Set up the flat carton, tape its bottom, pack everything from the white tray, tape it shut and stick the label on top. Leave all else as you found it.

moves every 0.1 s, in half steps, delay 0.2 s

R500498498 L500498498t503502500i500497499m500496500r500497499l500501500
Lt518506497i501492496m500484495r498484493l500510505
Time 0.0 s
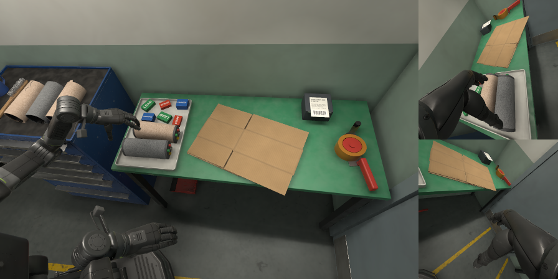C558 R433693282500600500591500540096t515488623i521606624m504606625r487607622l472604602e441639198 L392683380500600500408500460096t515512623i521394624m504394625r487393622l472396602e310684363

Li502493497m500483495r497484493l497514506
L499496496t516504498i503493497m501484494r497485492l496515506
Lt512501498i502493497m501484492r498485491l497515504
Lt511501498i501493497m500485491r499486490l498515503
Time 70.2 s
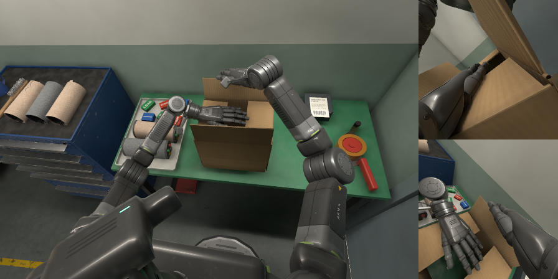C558 R503655394483598502470493595030t556604574i526643597m504654602r482645598l460623585e562647314 L494694384547588495413547513030t556396574i527356596m505346601r482355597l460377585e412674328

hold
Li500501501
Lm500504505
Lt501500500m500503504
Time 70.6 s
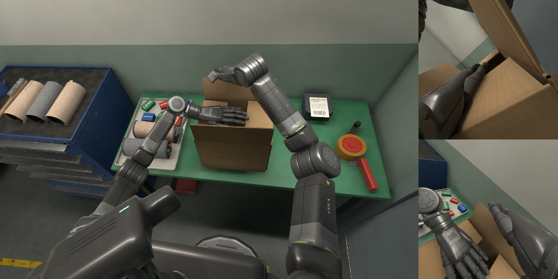C558 R497656398480598502477493597030t556604574i526643597m504654602r482645598l460623585e554645317 L494694384547588495413547514029t554396574i527356596m504347601r482355597l460377585e412674328

Li500501501
Lt499500500m499504504
R502500502 Lt501500500i500501501
R503500504 Lt501500500i499501502
Lm500504505
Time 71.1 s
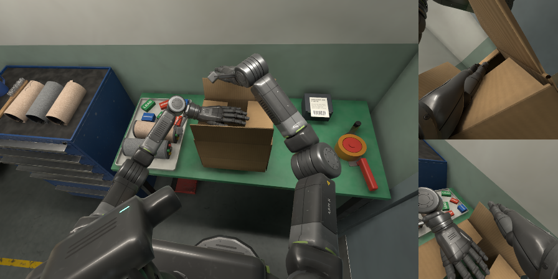C558 R497656398480598502477493597030t556604574i526643597m504654602r482645598l460623585e554646317 L494694384547588495413547513029t554396574i527357597m504347602r482355597l460377585e412674328

R502498502 Li500500501
Lt502501500
Lt501501500i500499499m500503504
R502500500
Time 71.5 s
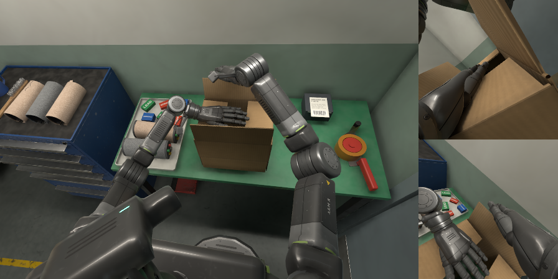C558 R498656399480598502477493597030t556604574i526643597m504654602r482645598l460623585e554645317 L494694384547588495413547514029t556396574i526357598m504347603r482355597l460377585e412674328

R506508497 Lt499500500m500502503
R509518494 Li500498497m500505505
R511532482e524522487 Lm500506506
R510538468 Lm500506506
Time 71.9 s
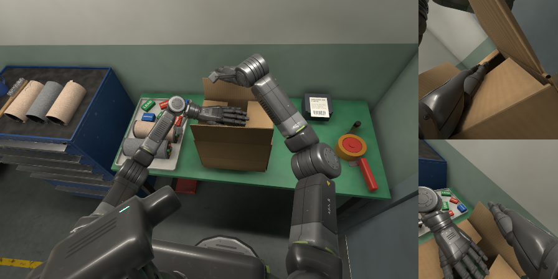C558 R498657399480598502477493597030t556604574i526643597m504654602r482645598l460623585e554646317 L494694384547588495413547513030t556397574i526356597m504347603r482355597l460377585e412674328

R504532448 Li501499498m499499498
R497520431 Li501499498m499497496
R492524424l500500501 Lm499496494
R490532425i500497504r500501499 Li500498497m500497495
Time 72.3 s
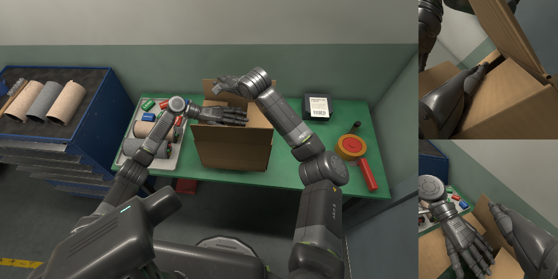C558 R499663391480598503477492597031t556604574i527646594m504654602r482645598l460623585e560651314 L494694384547588495413547513027t556397574i527358599m504352608r482355597l460377585e412675328

R493526442i500496504 Lm500497495
R496510460496500499500i499495505r500501499l500499501 Li500498497m500497494
R503474475504498499500r500499500l500498502
R510442478516494499500i499497504r501500500 Lm499499495
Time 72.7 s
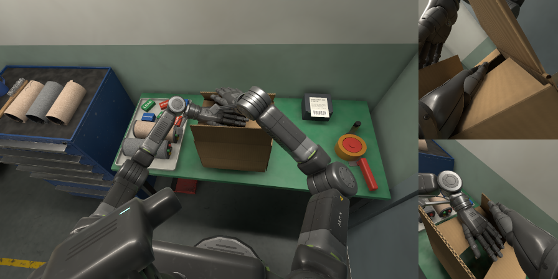C558 R497666379480598505477491597031t556604574i527645595m504654602r482646596l460625583e565657309 L494695383547588495413547513028t556397574i527359600m504349606r482355597l460377585e412675328

R514446457532490498500i500497504r500499501l500499501 Lm500499498
R517474430544486498500i501500500m500499501l500502498 Lm500501502
R518498415550484497500i501501498r500499501 Li500497496m500501503
R519508419550482495500 Lm500502503
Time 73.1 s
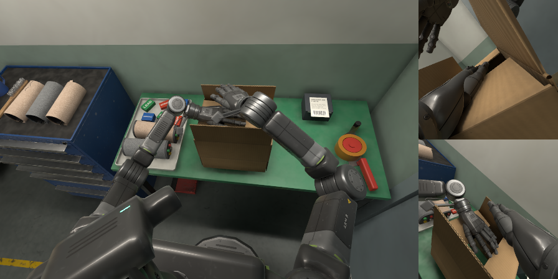C558 R499658372481596519472477593029t556604574i526642599m504654602r482646597l461621588e570657306 L494695384547588495413547513029t556397574i527358599m504347600r482355597l460377585e412675328

R515518430549482493500l499502497e562542407 Lt501500500i501497496m500500501
R509524441549482493500i500501500 Li501497495m500501502
R492530457549490493500 Li501497495
R474534472548498495500 Lt499500500i501498495m501500500
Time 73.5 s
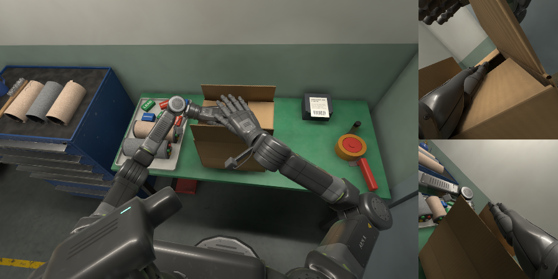C558 R502659358481585549461448576029t556604574i527643597m504653602r482645597l460623585e583666289 L494695384547588495413547513029t557397574i526358599m504347602r482355597l460377585e412674328

R467530486538502497500l500501498 Li501497494
R473522495526504497500 Li500497496
R486510501514502497500l500501499 Lt499500500i500500501
Rl500502497
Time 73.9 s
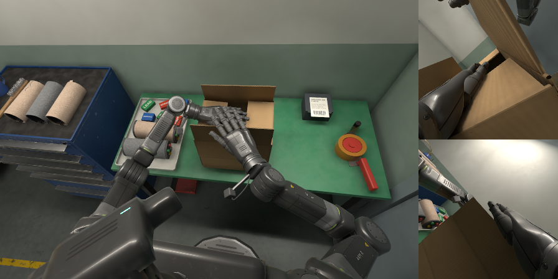C558 R498664353483568572457429556030t556604574i527644597m504653602r482645597l460622586e583679275 L494695384547588495413547513031t556396574i527355594m504346601r482355597l460377585e412674328

R501500504 Li500503504
Lt498499500
Lm500501502
Lt497499500i500500499
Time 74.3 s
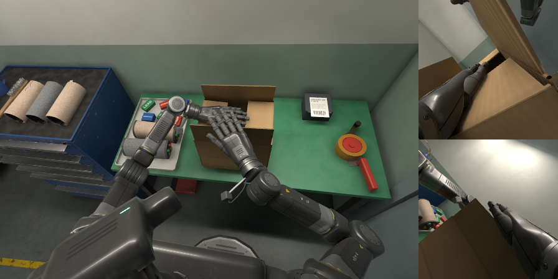C558 R496665353484565574457428554030t556604574i527644597m504653602r482645597l461622587e580683274 L494695384547588495413547513031t555396574i527356596m505346601r482355597l460377585e412674328

Lt496499500i500499499
R501500504l499502497 Lt496499500i499500500m499500500
Li500501501m500500501
hold
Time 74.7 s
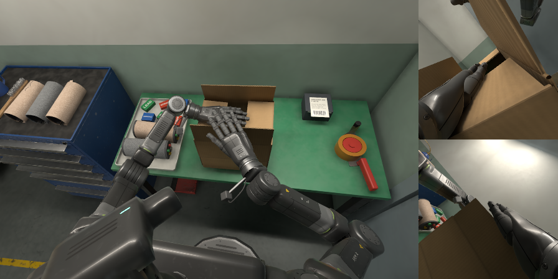C558 R496665353484565574457428554030t556604574i527644597m504653602r482645597l461622587e580683274 L494695384547588495413547513030t551395574i527355595m504346601r482355597l460377585e412674328

L503520495t499499501
Lm500502502
hold
R500504502l500502497 Lt500501500m500502502
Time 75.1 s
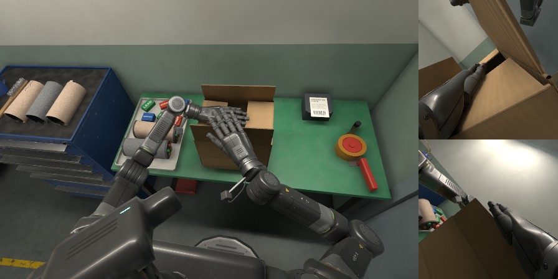C558 R496665353484565574457428554030t556604574i527644597m504653602r482645597l460622587e580683274 L494695384547588495413547513028t550394574i527356596m504346601r482355597l460377585e412674328

R501512504 Lt499500500m500501500
R502526512 Lt501501500m500500499
R504538524 Lt504501500
R507542537498500500500 Lt505502499m500500498
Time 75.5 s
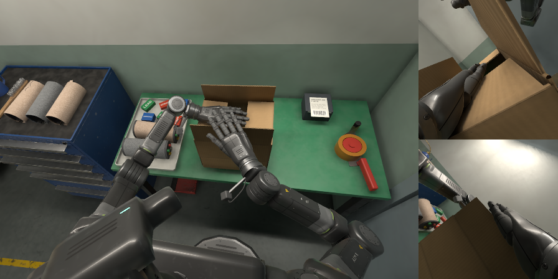C558 R496666354484565574457428554030t556604574i527644597m504653602r482645597l461621587e580683273 L494694383547588495413548513028t549394575i527356597m504348603r482355597l460377585e412674328

R508532553496500501500 Lm500500498
R510526561486500503500i500501499l499502497 Lt500500499m500500498
R510534561470502504500 Lt500499500m501499497
R510538551464502505500i500499501e505462548 L502516500495500497500t498499500m501498496
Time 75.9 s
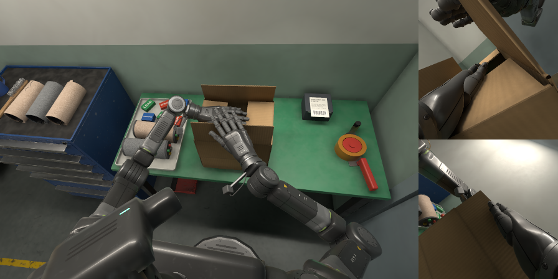C558 R498672361483566574457428554030t556604574i527645595m504653602r482645597l460622586e579684273 L494694383547588495413548514029t554396574i527356597m504347603r482355597l460377585e413674328

R507536535468500504500 L500502502496500501500t497499500m501497494
R506528519478500504500i501497503l500501498 L485486509497500507500t498500500m501497494
R503520507i501496504 L458468516500502510500t497499500m500497494
R502512500494502499500i501496504 L426460520502500510500t502500500m499496492
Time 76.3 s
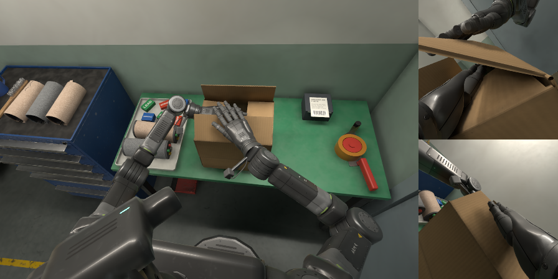C558 R499677370481578560459438567031t556604574i526647593m504653602r482645597l460622586e580678281 L494695384545589494412546513029t551395574i527356596m505346601r482355597l460377585e413674328

Ri500496504l500502497 L404468518501500508500t503501500m499496493e445472509
Ri500496504l500502496 L394476518501500506500t505501500m500499498
Ri501497502 L392482519499500506500t503501500
R502510498496500499500i501496503l500502497 L394480518500500508500m500500501
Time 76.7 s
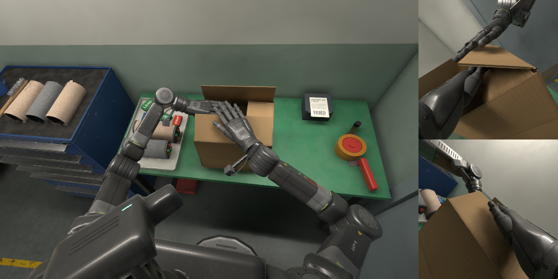C558 R499678370481579558460440569030t556604574i527645596m504653602r482645597l460622587e580677283 L479689388539592494409540514030t553395574i527356597m504344598r482355597l460377585e406669331

R502516500492500500500i501498500 L397472516500498508500
R505526503486500501500i501498501 L402462510502492510500
R505538505476500503500i501499499 L413448502502488512500m500501501
R507546505468500504500i501499499l499501498 L428444497501486514500m500502502
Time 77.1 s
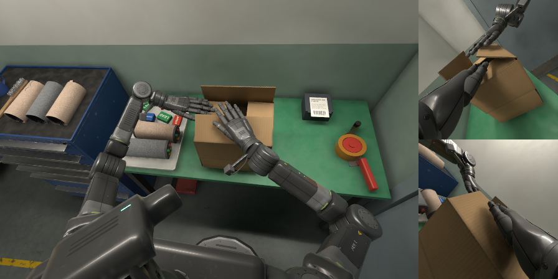C558 R499680371481581556460442571030t556604574i527644597m504653602r482645597l461622587e580677283 L458684392535593495407535513030t556396574i527356597m505345600r482355597l460377585e396664331

R506550501466500504500i501499499 L450454495500488510500
R507544497470500504500i500499502 L473472495499492506500
R505534493476500504500i499500502l499501498 L489488496
R505518493 L500494498500500502500
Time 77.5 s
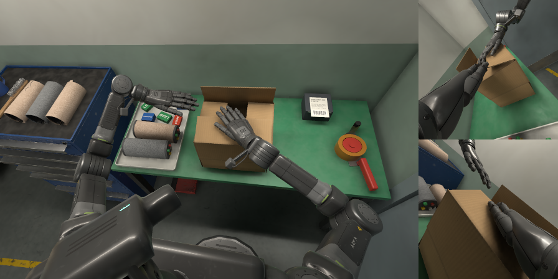C558 R500688371479590539461456580029t556604574i528642596m504653602r482645597l460622586e580674285 L444675392528596499404528505029t556396574i527356597m505347602r482355597l460377585e386660329

R503498495500502500500i499500501l499501497 L502498498
R501474496512502498500l499501497
R499450496522500498500l499501496
R497432493530500496500i499500501l499502495 L502498498
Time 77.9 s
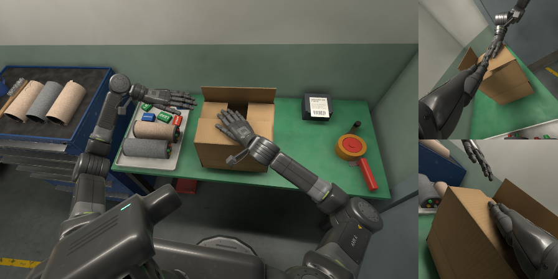C558 R500690371478591534461460583029t556604574i527643597m504653602r482645597l460622587e580673286 L444675392527596499404527504029t556396574i527356597m505347602r482355597l460377585e384659328

R496422489534500496500i500500501l500502496
R495428487530500496500l501500500
R498446488522500498500l501499503e504496499
R498468490514500497500
